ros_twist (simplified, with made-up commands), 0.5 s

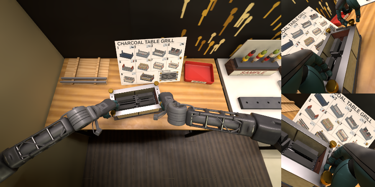R 462 -118 131, 3 -1 -100, 99 10 3, 38, tips 15 21 124, 24 74 126, 6 73 125, -10 41 66. L 409 155 142, 2 -2 -100, -80 60 -3, 38, tips 15 -20 124, 24 -73 126, 6 -74 125, -10 -41 65. Base. Head 1 66. Camera 219 1 825, 40 0 -91, 1 -100 0

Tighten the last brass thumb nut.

right_twist: {linear: {x: -0.001, y: 0.001, z: 0.000}, angular: {x: 0.00, y: 0.02, z: 1.42}}
right_gripper: {position: 0.038}
right_thumb: {thumb_x: 0.000, thumb_y: 0.000, thumb_z: 0.000}
right_index: {index_x: 0.000, index_y: 0.000, index_z: 0.000}
right_middle: {middle_x: 0.000, middle_y: 0.000, middle_z: 0.000}
right_ring: {ring_x: 0.000, ring_y: 0.000, ring_z: 0.000}
left_twist: {linear: {x: 0.000, y: 0.000, z: -0.014}, angular: {x: 0.00, y: 0.00, z: 0.58}}
left_gripper: {position: 0.039}
left_thumb: {thumb_x: 0.000, thumb_y: 0.000, thumb_z: 0.000}
left_index: {index_x: 0.000, index_y: 0.000, index_z: 0.000}
left_middle: {middle_x: 0.000, middle_y: 0.000, middle_z: 0.000}
left_ring: {ring_x: 0.000, ring_y: 0.000, ring_z: 0.000}
cmd_vel: {linear: {x: 0.000, y: 0.000}, angular: {z: 0.000}}
head: {pan: 0.00, tilt: 0.00}
